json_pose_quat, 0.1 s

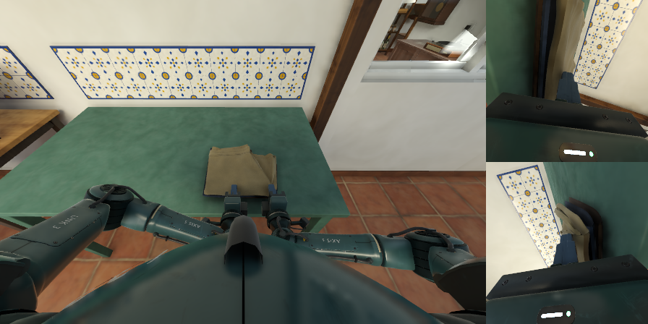R 440 -103 870, 97 1 -25, -25 1 -97, 0. L 438 33 871, 97 1 -25, 25 -1 97, 0. Base. Head 0 48. Camera 108 0 1382, 67 0 -74, 0 -100 0
{"right": {"position": [0.440, -0.103, 0.870], "rotation": [0.438, -0.559, 0.561, -0.426], "gripper": 0.000}, "left": {"position": [0.438, 0.033, 0.871], "rotation": [0.428, 0.561, 0.559, 0.436], "gripper": 0.000}, "base": [0.000, 0.000, 0.000], "head": [0.002, 0.838]}

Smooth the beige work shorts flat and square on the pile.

{"right": {"position": [0.440, -0.103, 0.868], "rotation": [0.437, -0.559, 0.561, -0.426]}, "left": {"position": [0.437, 0.032, 0.868], "rotation": [0.428, 0.562, 0.559, 0.435]}}
